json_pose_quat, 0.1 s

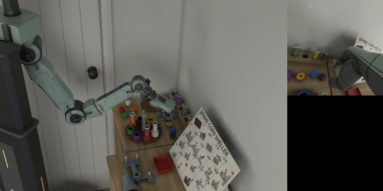R 426 -525 134, 10 -10 -99, 16 -98 12, 22, tips 19 27 148, 20 85 150, 8 52 89, -13 48 79. Base. Camera -1024 -1098 1415, 72 36 -59, 45 -89 1
{"arm": {"position": [0.426, -0.525, 0.134], "rotation": [0.055, 0.994, 0.082, 0.046], "gripper": 0.022, "thumb": [0.019, 0.027, 0.148], "index": [0.020, 0.085, 0.150], "middle": [0.008, 0.052, 0.089], "ring": [-0.013, 0.048, 0.079]}, "base": [0.000, 0.000, 0.000]}

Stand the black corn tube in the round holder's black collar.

{"arm": {"position": [0.455, -0.563, 0.129], "rotation": [0.057, 0.997, 0.038, 0.030], "ring": [-0.013, 0.048, 0.080]}}
